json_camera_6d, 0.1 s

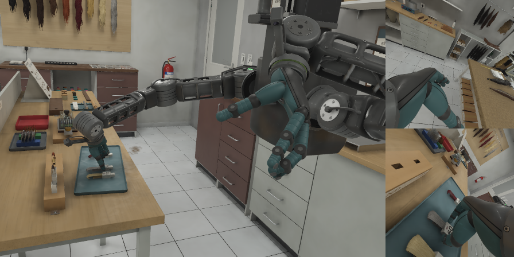R -342 138 1181, 23 90 37, -31 -29 91, 18, tips 15 23 124, 15 69 126, 6 43 74, -10 41 66. L 80 13 452, -79 59 -14, -54 -57 62, 96, tips 15 12 123, 21 -106 124, 4 -106 125, -13 -107 122. Base. Camera 512, 8 -96 -28
{"right": {"position": [-0.342, 0.138, 1.181], "rotation": [-0.922, 0.326, -0.210, -0.309, -0.291, 0.905], "gripper": 0.018, "thumb": [0.015, 0.023, 0.124], "index": [0.015, 0.069, 0.126], "middle": [0.006, 0.043, 0.074], "ring": [-0.010, 0.041, 0.066]}, "left": {"position": [0.080, 0.013, 0.452], "rotation": [-0.289, -0.572, -0.768, -0.535, -0.569, 0.625], "gripper": 0.096, "thumb": [0.015, 0.012, 0.123], "index": [0.021, -0.106, 0.124], "middle": [0.004, -0.106, 0.125], "ring": [-0.013, -0.107, 0.122]}, "base": [0.000, 0.000, 0.000]}

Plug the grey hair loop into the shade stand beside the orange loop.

{"right": {"position": [-0.342, 0.143, 1.181], "rotation": [-0.919, 0.328, -0.217, -0.317, -0.291, 0.903], "gripper": 0.012, "thumb": [0.015, 0.027, 0.124], "index": [0.015, 0.063, 0.126], "middle": [0.006, 0.043, 0.074], "ring": [-0.010, 0.040, 0.066]}, "left": {"position": [0.080, 0.013, 0.452], "rotation": [-0.289, -0.572, -0.768, -0.535, -0.568, 0.625], "gripper": 0.096, "thumb": [0.015, 0.012, 0.123], "index": [0.021, -0.106, 0.124], "middle": [0.004, -0.106, 0.125], "ring": [-0.013, -0.107, 0.122]}, "base": [0.000, 0.000, 0.000]}
